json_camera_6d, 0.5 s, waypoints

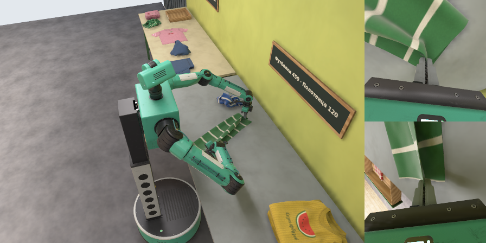R 182 208 1907, -27 19 94, 57 82 0, 2. L 514 -40 2129, 6 73 68, 48 -62 62, 3. Base. Camera 2297, -6 -73 -68
{"right": {"position": [0.182, 0.208, 1.907], "rotation": [0.772, -0.543, 0.330, 0.574, 0.819, 0.004], "gripper": 0.002}, "left": {"position": [0.514, -0.040, 2.129], "rotation": [-0.876, -0.284, 0.390, 0.478, -0.618, 0.624], "gripper": 0.003}, "base": [0.000, 0.000, 0.000]}

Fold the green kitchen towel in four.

{"right": {"position": [0.183, 0.209, 1.906], "rotation": [0.772, -0.544, 0.330, 0.574, 0.819, 0.005], "gripper": 0.000}, "left": {"position": [0.515, -0.039, 2.130], "rotation": [-0.876, -0.283, 0.390, 0.478, -0.621, 0.622], "gripper": 0.000}, "base": [0.000, 0.000, 0.000]}
